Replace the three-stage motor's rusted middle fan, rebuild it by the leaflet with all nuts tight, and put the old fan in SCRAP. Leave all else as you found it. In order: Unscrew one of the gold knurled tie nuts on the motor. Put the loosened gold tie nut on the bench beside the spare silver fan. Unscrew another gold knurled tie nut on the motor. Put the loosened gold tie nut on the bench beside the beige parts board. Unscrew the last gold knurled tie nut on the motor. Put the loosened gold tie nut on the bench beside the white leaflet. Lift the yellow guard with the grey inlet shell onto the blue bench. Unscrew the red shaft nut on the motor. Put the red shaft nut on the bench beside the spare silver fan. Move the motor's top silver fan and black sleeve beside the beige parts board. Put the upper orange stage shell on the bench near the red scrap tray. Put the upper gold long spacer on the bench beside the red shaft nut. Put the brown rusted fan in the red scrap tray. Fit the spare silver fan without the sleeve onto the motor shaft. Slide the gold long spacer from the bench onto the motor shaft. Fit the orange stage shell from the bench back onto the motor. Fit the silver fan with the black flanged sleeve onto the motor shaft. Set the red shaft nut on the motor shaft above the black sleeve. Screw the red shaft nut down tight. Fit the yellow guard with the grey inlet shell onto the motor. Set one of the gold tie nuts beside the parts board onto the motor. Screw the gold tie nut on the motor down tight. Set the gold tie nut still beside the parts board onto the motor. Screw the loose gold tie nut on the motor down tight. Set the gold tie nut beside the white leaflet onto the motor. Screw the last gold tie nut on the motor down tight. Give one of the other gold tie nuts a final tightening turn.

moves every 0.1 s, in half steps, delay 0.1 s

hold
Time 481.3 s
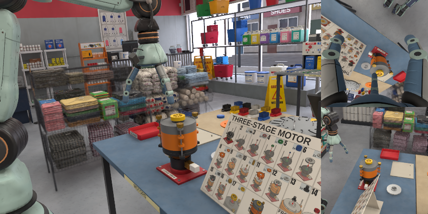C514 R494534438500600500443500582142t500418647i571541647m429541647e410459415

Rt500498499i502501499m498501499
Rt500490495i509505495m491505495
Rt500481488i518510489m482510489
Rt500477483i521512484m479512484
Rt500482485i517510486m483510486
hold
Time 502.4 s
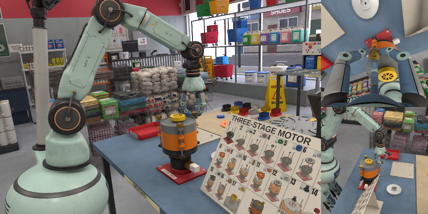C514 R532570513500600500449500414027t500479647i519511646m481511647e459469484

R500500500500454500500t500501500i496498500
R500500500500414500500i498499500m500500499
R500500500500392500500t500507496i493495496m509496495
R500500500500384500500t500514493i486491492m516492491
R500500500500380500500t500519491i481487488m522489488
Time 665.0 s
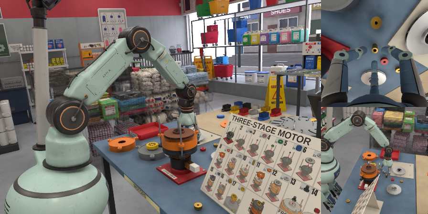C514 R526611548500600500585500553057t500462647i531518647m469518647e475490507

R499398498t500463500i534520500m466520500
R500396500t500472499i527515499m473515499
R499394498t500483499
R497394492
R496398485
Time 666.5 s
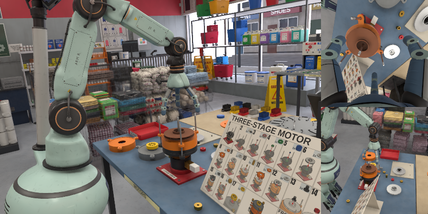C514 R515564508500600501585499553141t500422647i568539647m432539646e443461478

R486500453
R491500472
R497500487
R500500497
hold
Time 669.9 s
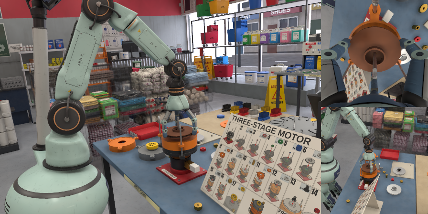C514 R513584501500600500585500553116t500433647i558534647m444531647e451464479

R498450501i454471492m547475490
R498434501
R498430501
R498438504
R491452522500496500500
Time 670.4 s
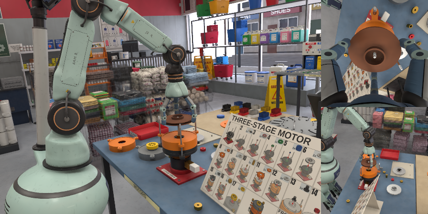C514 R513568501500600500585500553116t500433647i558534647m444531647e441461476

R481468545500490500500
R472484569500486500500
R466496587500482500500
R463500596501478502500
R461502600501478502500
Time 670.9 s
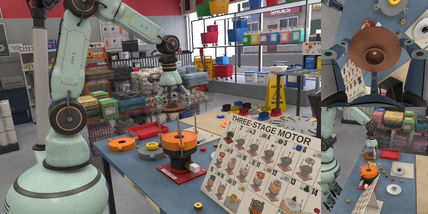C514 R506562518501600500578500563116t500433647i559534647m445531647e439460479

R460504599501478502500
R460506599501478502500
R461508598501478502500
R461510600503476500500
R460512599503478500500i453470493m546475491
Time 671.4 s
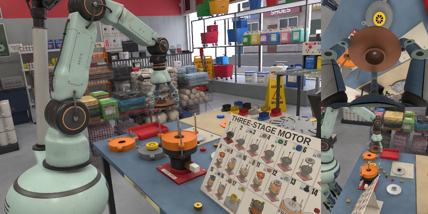C514 R496563542500600499564501577116t500433647i559534647m445531647e442463486

R461514598500478500500
R463516596500478500500
R461518598503478500500
R461520598503478500500
R462524595501478502500
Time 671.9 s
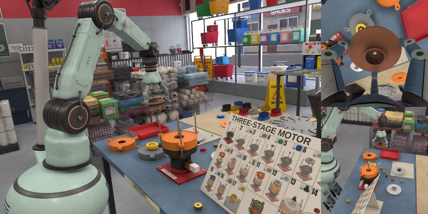C514 R484568572500600499545500589116t500433647i559533647m445532647e446470504

R463528596501478502500
R463532594503478500500
R464538591503478500500
R465544590502476499500
R467550586502476499500
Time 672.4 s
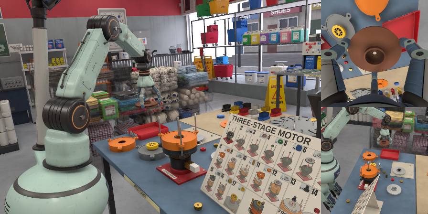C514 R475575595500600500527500596116t500433647i560533647m445532647e446480519

R468558583501478502500i452471492m544474491
R472568575501478502500
R474578568503478500500
R479584554503480500500
R486588541502480499500
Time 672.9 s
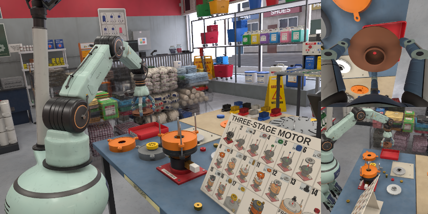C514 R466592617500600499506501600116t500433647i559533647m445531647e445499538

R491582527502484499500
R495570514503492500500
R499550506503496500500
R501528502
R500512500500500500500
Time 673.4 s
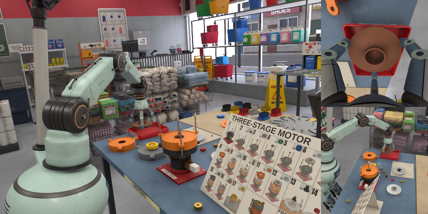C514 R463612623500600500494500600116t500433647i559533647m445531647e445513546

hold
hold
hold
hold
R507506510t500529499i460476496m536478495
R513514517t500524501i467479499m530482498
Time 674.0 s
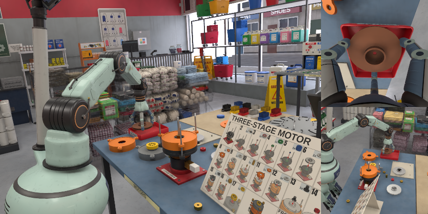C514 R463614623500600500494500600116t500433647i559533647m445531647e445514547

R512528516t500520501i471482500m525485499
R509540511t500517501i475484501m522487500
R506540505t500516501i477486501m519489500
R503532500t500514501i479487501m518490500
R500524500i481488501m516490500
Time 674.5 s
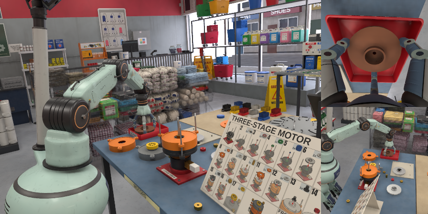C514 R466623627500600500494500600118t500432647i560533647m444531647e447524550

R500520500t500510501i486491502m512493501
Rt500503501i495497501m504498501
Rt500499500i501501500m499501500
Rt500497500i503502500m497502500
Rt500496500i504503500m496502500
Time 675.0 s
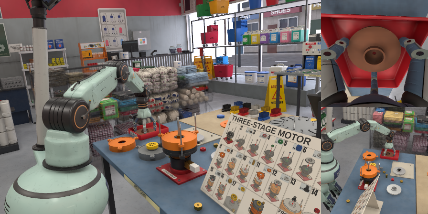C514 R466626627500600500494500600120t500430647i561533647m443532647e447525550

Rt500492500i507505500m490506500
Rt500495500i504503500m490507500
Rt500498500i501501500m491507499
Rt500501500m495504499
hold
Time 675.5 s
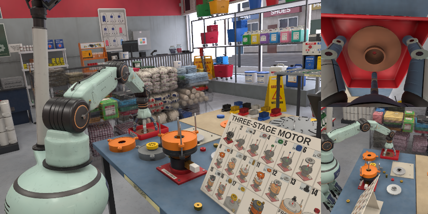C514 R466626627500600500494500600140t500423647i566538647m431540646e447526550

Rt500501500i499500500m502499500
Rt500502500i498500500m502499501
Rt500507501i492496502m509495503
Rt500512502i487493503m514492504
Rt500512502i485491503m517490504
R499500498t500507501i490494502m510494503
R499490498t500498499i502499499m497501499
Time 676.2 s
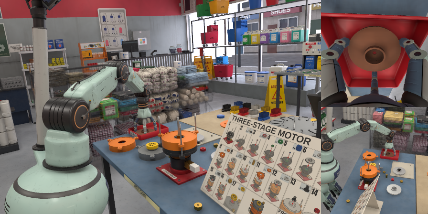C514 R466625627500600501494499600121t500431648i558535649m440535649e447525550

R499476498t500496499i507500498m491505497
R500460500m492505497
R502454499i503501500m497502499
R510462490t500499500i500501500
R522472476t500495500i503503500m497502500
